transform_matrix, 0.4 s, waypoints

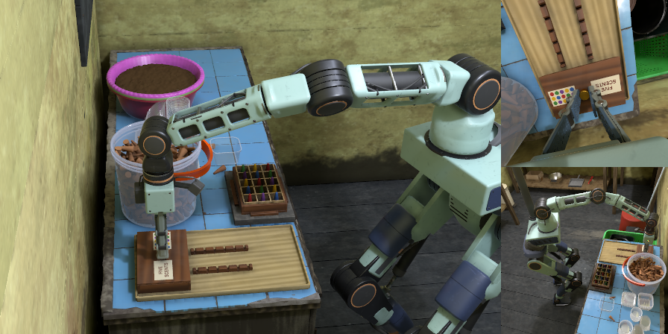R 681 -189 61, 0 0 -100, 37 93 0, 21. Base. Camera 1174 1014 1109, -43 -72 -54, -87 49 3
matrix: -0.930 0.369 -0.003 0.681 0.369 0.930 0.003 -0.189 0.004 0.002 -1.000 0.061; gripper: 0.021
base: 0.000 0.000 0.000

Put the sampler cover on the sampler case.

matrix: -0.929 0.369 -0.001 0.673 0.369 0.929 0.003 -0.186 0.002 0.003 -1.000 0.100; gripper: 0.000
